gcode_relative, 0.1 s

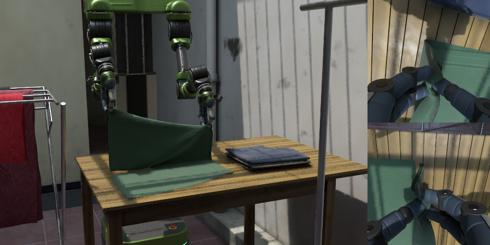R 673 -314 1069, 0 0 -100, -99 -14 0, 0, tips 0 -12 144, 12 0 145, -12 1 145. L 682 118 968, 0 0 -100, 99 12 0, 0, tips 0 12 144, 12 -4 146, -12 -3 146. Base. Camera 2380 -652 1328, -92 36 -18, 36 93 -1

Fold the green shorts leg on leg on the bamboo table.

T1 G91 G1 X-1.9 Y-0.4 Z0.6
T2 G91 G1 X-1.8 Y-0.7 Z0.1
M100 (base) 1.9 0.0 0.0
